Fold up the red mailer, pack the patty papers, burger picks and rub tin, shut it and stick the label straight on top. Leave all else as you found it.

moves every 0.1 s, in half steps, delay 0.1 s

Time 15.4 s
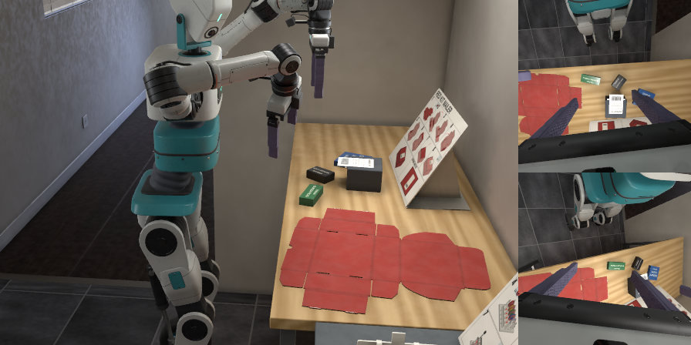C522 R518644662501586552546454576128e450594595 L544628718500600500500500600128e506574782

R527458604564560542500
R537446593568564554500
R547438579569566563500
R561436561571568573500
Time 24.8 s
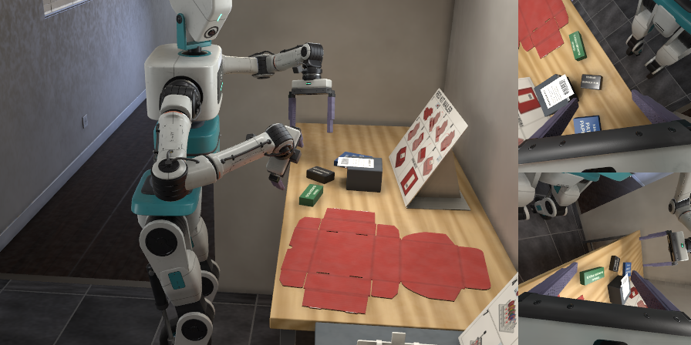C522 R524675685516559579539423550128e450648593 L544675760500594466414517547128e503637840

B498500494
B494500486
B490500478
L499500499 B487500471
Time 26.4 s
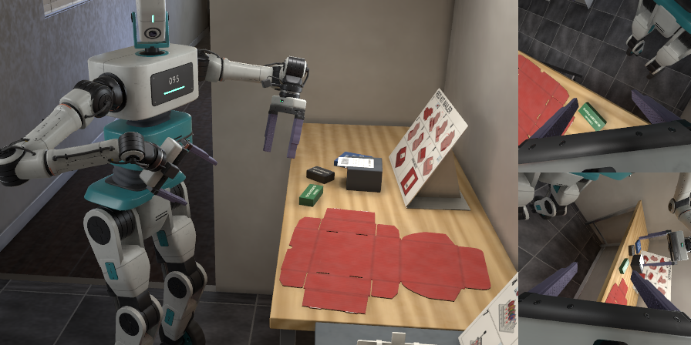C522 R452675652558559556560423520128e334648621 L511675702481594472455517587128e521637789

R500500500 B467502419
B467502420
B468502422
B469502424
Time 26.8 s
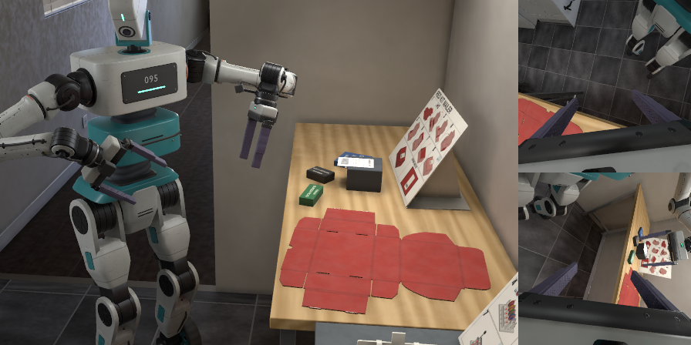C522 R418675651570559540563423504128e297648650 L488675686474594478478517596128e519637768

B470502428
B472502432
B474502437
B477501443
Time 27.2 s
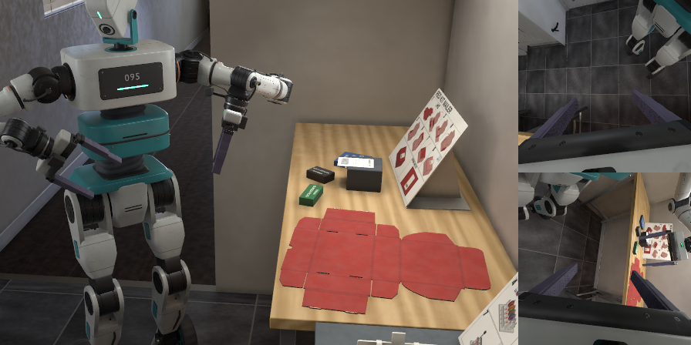C522 R389675658577559524563423491128e271648683 L465675677470594484499517599128e514637751

B479501449
B482501455
L501500501 B485501462
B488500470
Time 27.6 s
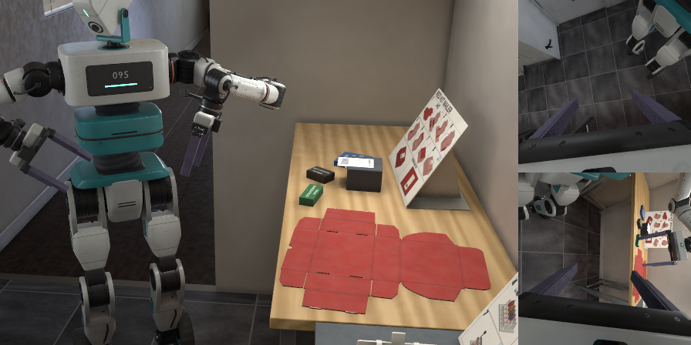C522 R371675666580559512560423481128e258648706 L448675674468594488514517598128e508637740

B490500478
R501500499 B494500486
R503500500 L503500500 B498500494
B503500499
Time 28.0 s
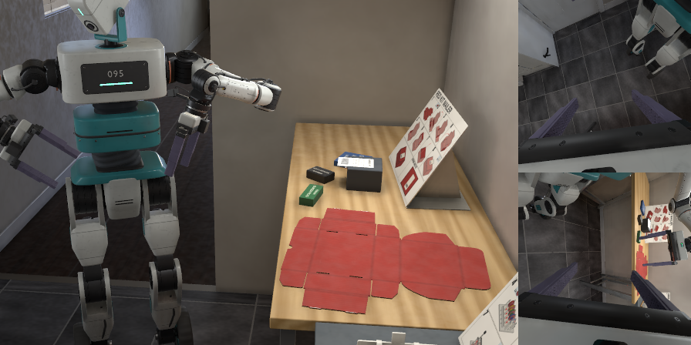C522 R364675670580559507559423478128e255648715 L441675673467594490520517597128e506637737

B509500500
L500500500 B517500500
B526500500
B534500500
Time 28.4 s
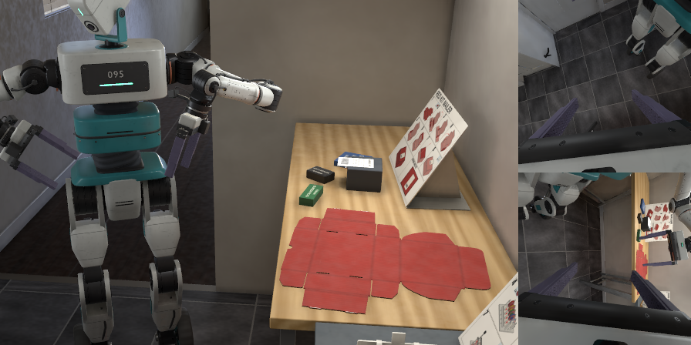C522 R366675666580559507559423478128e257648708 L443675669467594490520517597128e508637730

B540500500
B546500500
B552500500
B558500501
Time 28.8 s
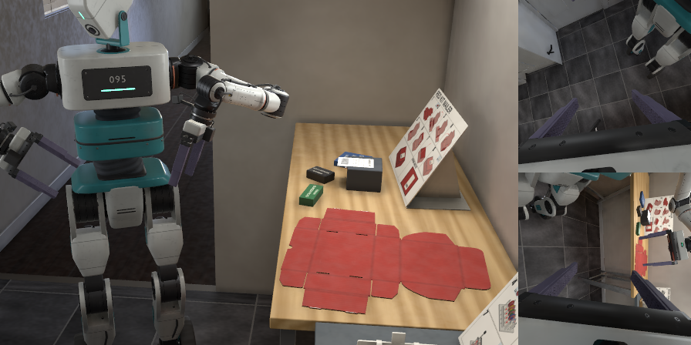C522 R371675648580559507559423478128e263648689 L449675651467594490519517597128e514637711

B562500501
B565500500
R500500500500498500500 B567500500
B569500501
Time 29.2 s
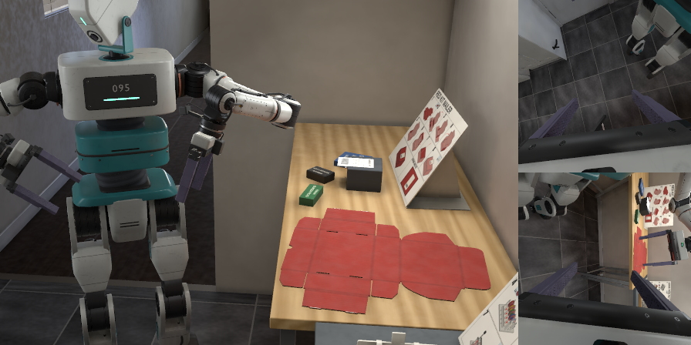C522 R379675621580559508560423478128e271648661 L457675624467594490519517597128e522637684

B570500501
B570500500
B568500500
B566500500
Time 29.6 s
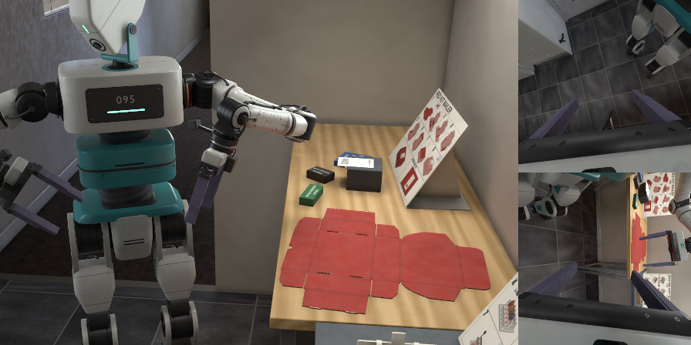C522 R389675591580560508560423478128e281648631 L466675595467594490519517597128e532637655

B563500501
B560500501
B555500500
B550500500
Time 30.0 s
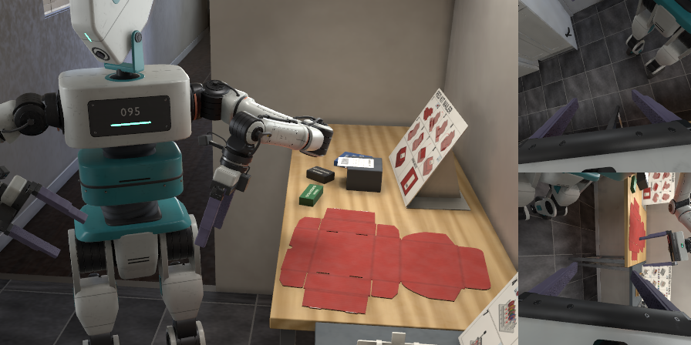C522 R397675565580560509560423479128e289648606 L475675568467594490519517597128e540637630

B543500500
B537500501
B530500500
B522500500
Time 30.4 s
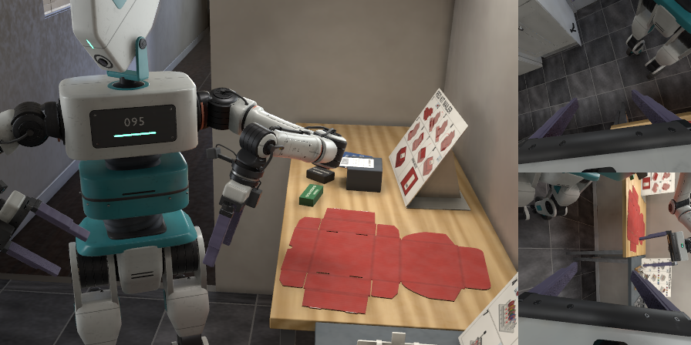C522 R403675548580560509560423479128e294648589 L480675551467594490519517597128e545637614

B514500500
hold
B502500504
B501500511
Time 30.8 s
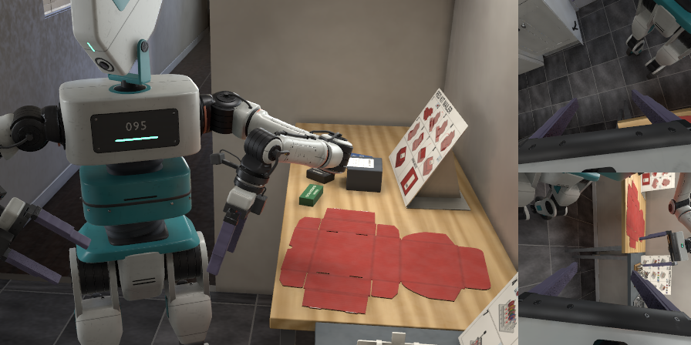C522 R404675543580559509560423479128e295648585 L482675546467594490519517597128e546637611

B502500520
B503500529
R503500500 L501500501 B504500538
B505500546
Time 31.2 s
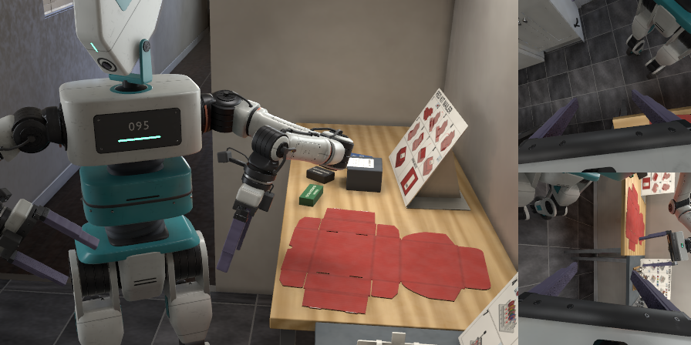C522 R412675541579559514561423483128e301648574 L489675550468594487512517598128e548637621

B506500553
B506500559
L501500501 B506501565
L501500501500498500500 B507501570
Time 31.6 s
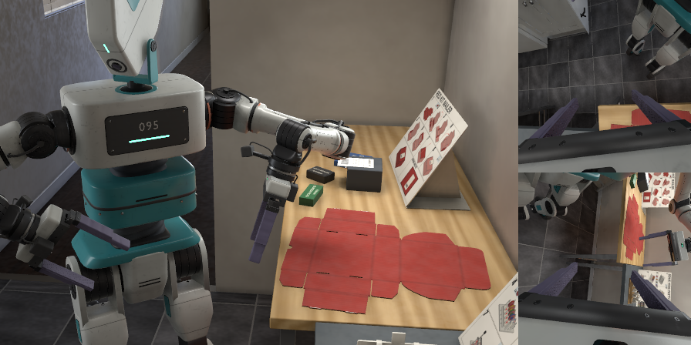C522 R430675539576559528563423493128e316648552 L504675561471594482495517598128e551637642

B508501574
B508500578
B508500580
R501500501 B508500580
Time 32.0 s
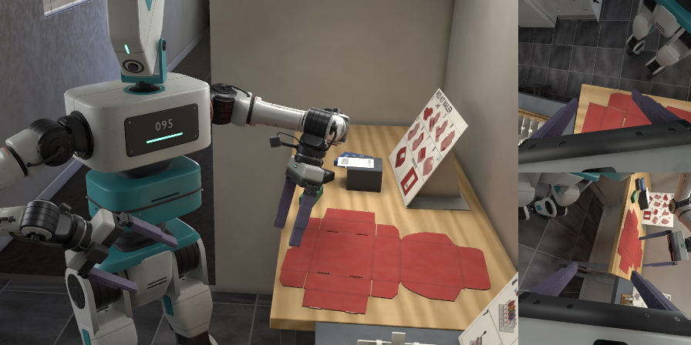C522 R455675542567560544563423508128e341648527 L522675580476594476472517594128e549637670

B508501580
B507501579
R500498500 B507501577
B507500574
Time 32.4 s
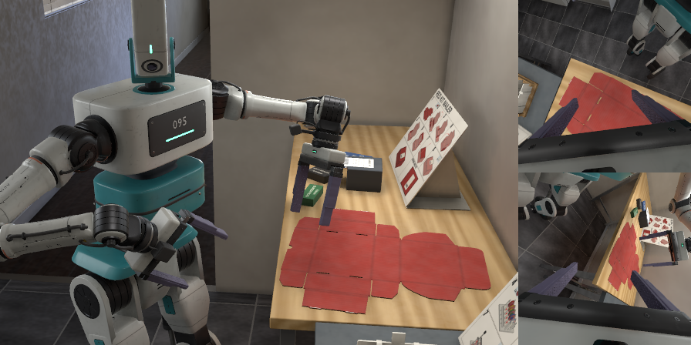C522 R479675551554560559559423523128e373648509 L535675605482594470450517585128e539637698

B507500570
B507500565
B506501558
B505501552
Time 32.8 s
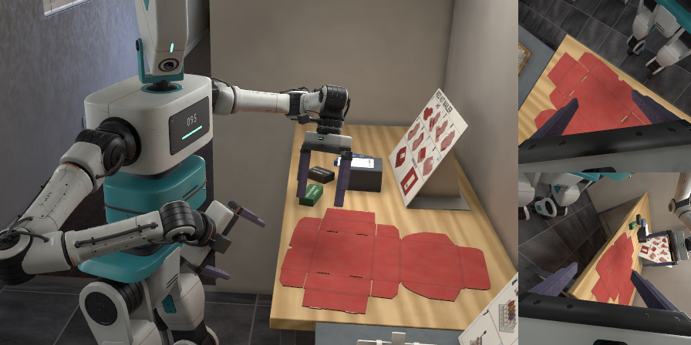C522 R498675563541560569553423535128e401648500 L541675627489594467433517572128e526637719

R499500499 B504500545
B504500537
B503500527
B502500519
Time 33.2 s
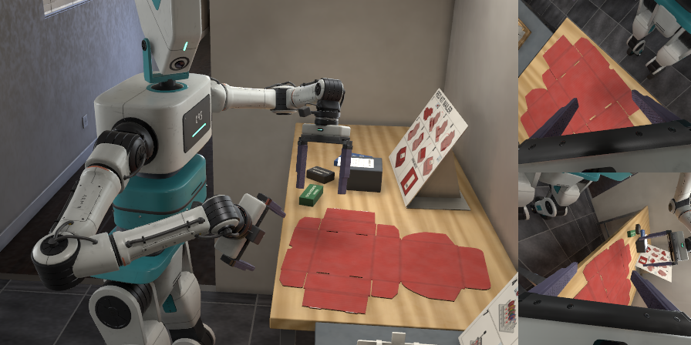C522 R508675572532560574548423542128e418648497 L543675641493594466424517563128e517637729

L500500497 B501500510
R499500499 L500500497500502500500
hold
hold
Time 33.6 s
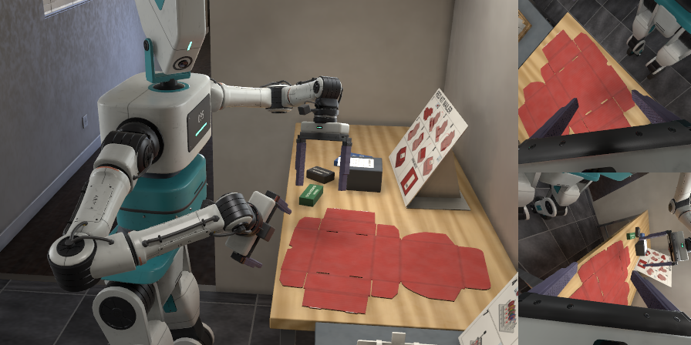C522 R510675574530559575547423543128e421648497 L543675644494594466423517562128e516637730

hold
R490510505504506496500e468526514 L509508487497502500469
R480520507511514491500e437560537 L517514472
R475524504512518490500e420570552 L518516468497502500500
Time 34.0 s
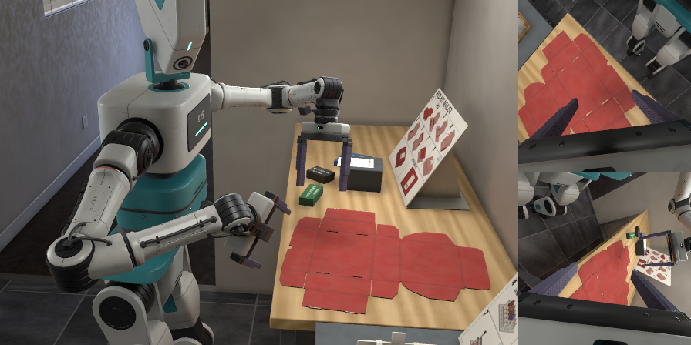C522 R508677574534557575546421539128e414654501 L545676642493593465424518562124e517638728

R476524502509518490500e420560557 L520516469496502499500
R473528505512520490500 L524520465493502499470
R464538507519526485500e380552610 L532526450492504500500
R454548509525532479500e359536648 L540532436490506499461
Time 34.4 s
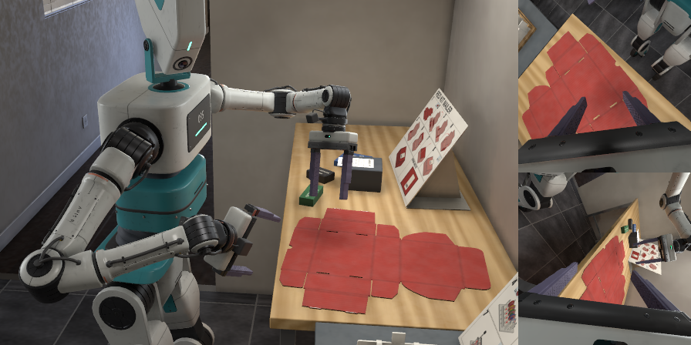C522 R503682575550545574544413524128e392667519 L549680634493592462425520563067e520641721

R452556511527536476500e368520677 L545536430490506499500
R460556515527536476472e402512687 L548540427489504498462
R475552518517522475500 L549542426489504498500
R488546522505508474460 L545544430489506498484
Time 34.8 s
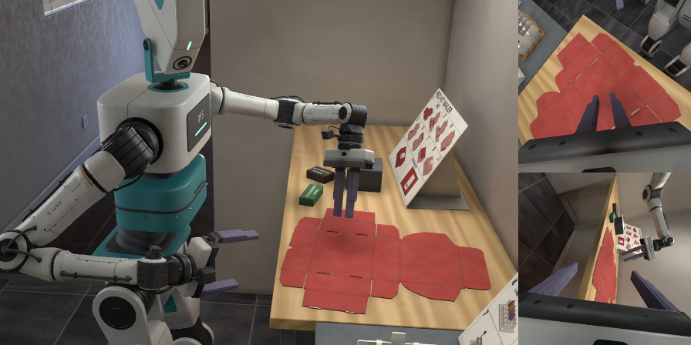C522 R493694577574520564530405496128e371671556 L559689619490589455428525565006e524645707

R500542524496500475460 L533562440
R504542528493498475460 L515576457496500499500
R507542531493500472460 L505560477
R508538529493500475460 L503532494
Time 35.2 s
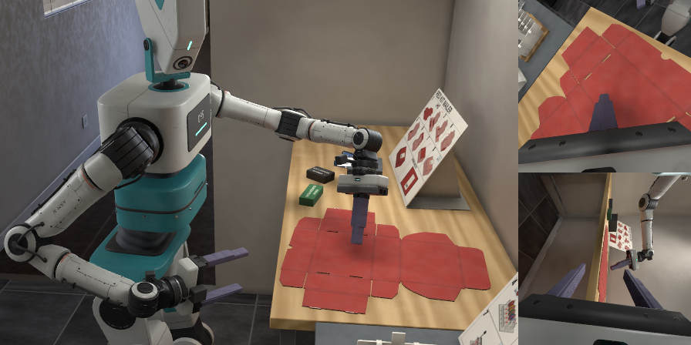C522 R493704583578506563510400498088e375678569 L565702607489587451429528565000e524651697

R506522517495500485460 L501520501
R503508506498500496467 L500518500
L500510500
hold
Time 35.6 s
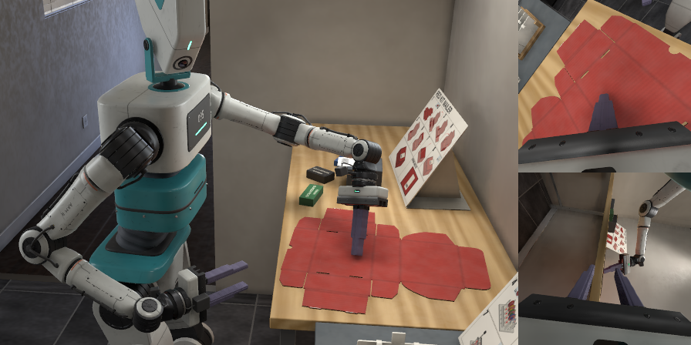C522 R494708586578499562499400500048e378680572 L565706607490587451429529565000e523652698

L500508500500500500500
hold
hold
hold
hold
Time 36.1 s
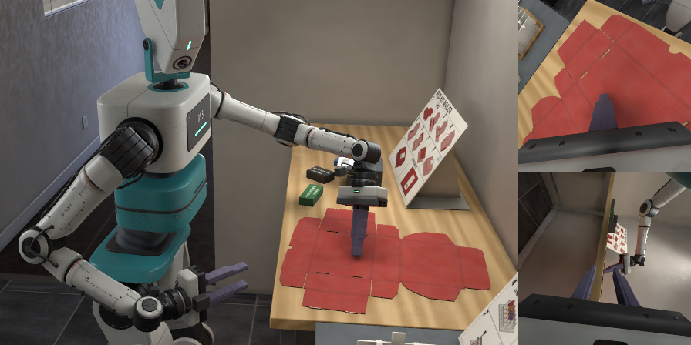C522 R494708586578500562500400500040e378680572 L565706607490586451430529565000e523652698

hold
R500500497
hold
R501502499
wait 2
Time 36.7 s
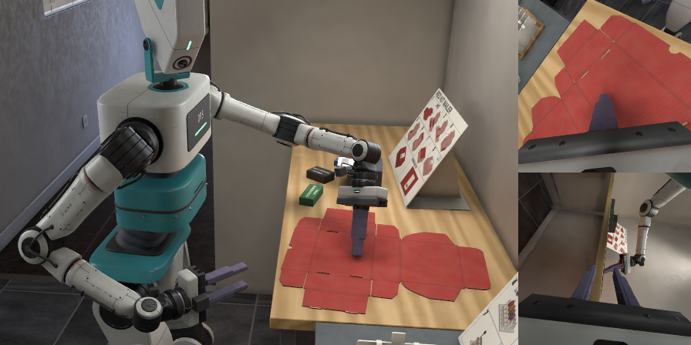C522 R494708586578500562500400500040e378680572 L565706607490586451430529565000e523652698

L478506491
L454506482
L440508477
L441508479e496508510
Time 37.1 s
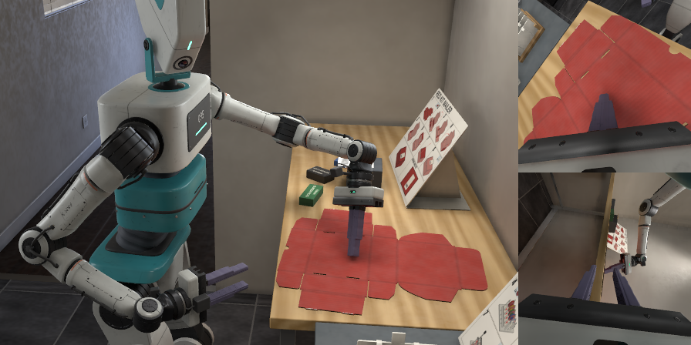C522 R494708586578500562500400500040e378680572 L559706605491586451430529565000e522654700

L441506479
R500500500 L441506479
L440506477
L442506480
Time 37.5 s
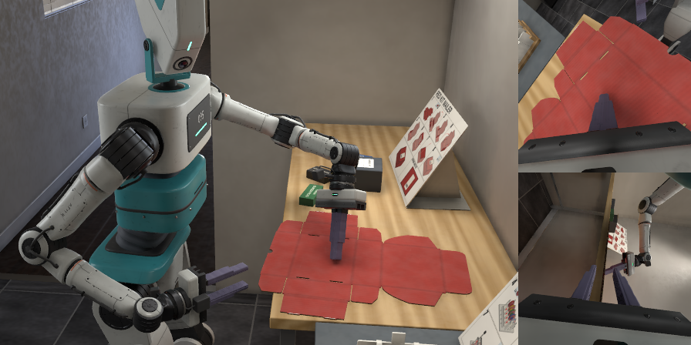C522 R494708586578500562500400500040e378680572 L548706600491587451430529565000e522656701

L463506488
hold
L494506497
hold
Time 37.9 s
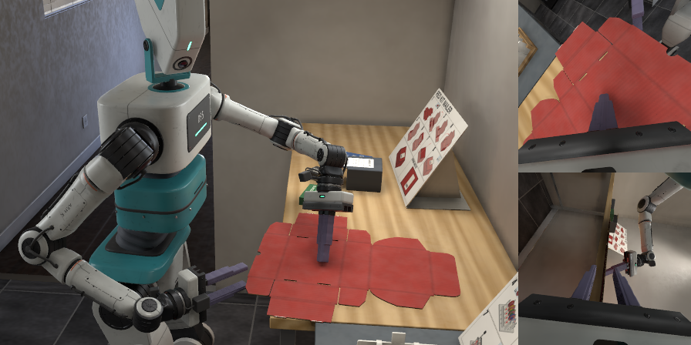C522 R494708586578500562500400500040e378680572 L542706598491587451430529565000e521656701

hold
R503500503500500500487
R521498516500498500500
R538498529500496500484
R543500533
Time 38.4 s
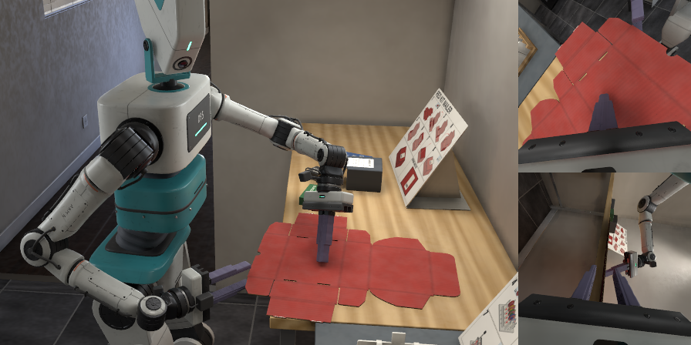C522 R498708589577500563500400500024e380683572 L542706598490587451430529565000e521656701

R538500532500500500497
R528500523
R516500512499500501479 L496502499
R507502504 L496486499
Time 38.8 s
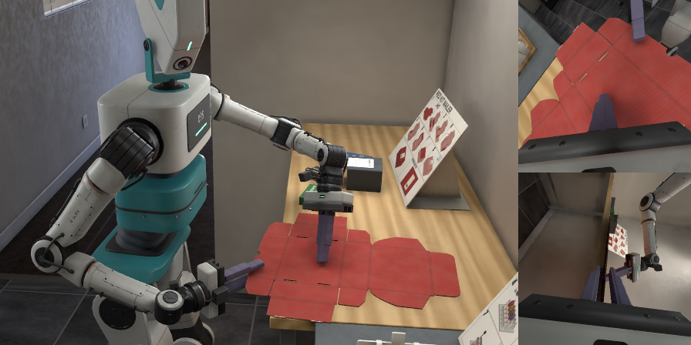C522 R505708594577500563500400500003e384686573 L542706598490586451430529565000e521656701

R503502503 L496470499
R501502501500500500500 L501474499
hold
L500500500
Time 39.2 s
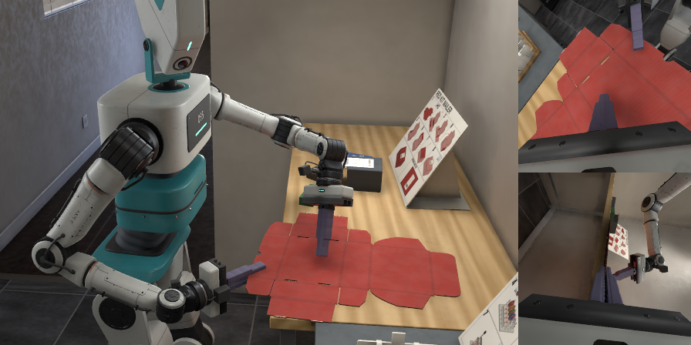C522 R505708595577500563500400500003e384686573 L542702598490587451429529565000e522655701

hold
L502494504499498504500
L511474529493484523500
L519450556486468544500
